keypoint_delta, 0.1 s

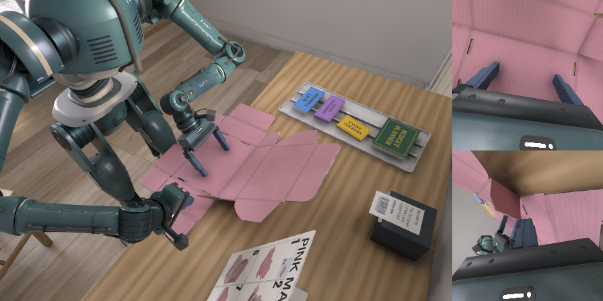R -96 690 440, 40 65 65, -48 75 -46, 0. L -32 726 609, 53 78 -34, -54 0 -84, 109. Base. Camera 744, 0 75 66, 100 0 0

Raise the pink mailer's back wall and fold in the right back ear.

R468504498504500497507501495 L502507500496502498500501506 B500500500
